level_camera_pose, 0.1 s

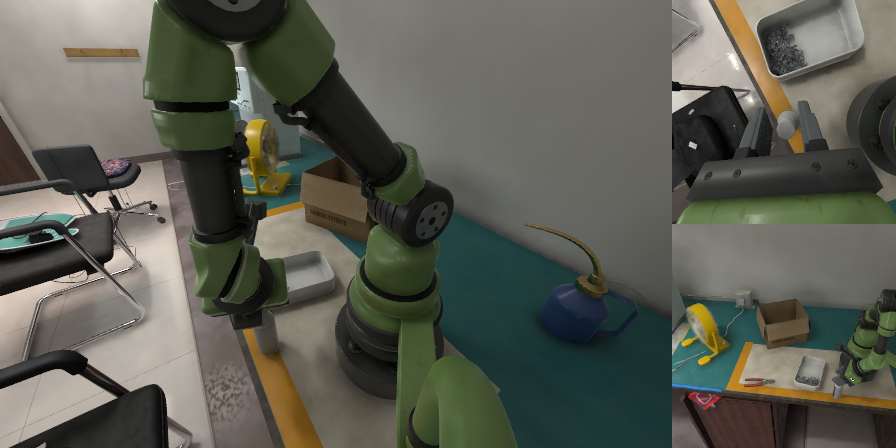R -119 305 281, -12 81 58, 98 -1 22, 35. Camera 428, 0 53 85, 100 0 0
R470576320488581558598499522035

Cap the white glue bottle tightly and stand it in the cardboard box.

R470576320492589544598498522035
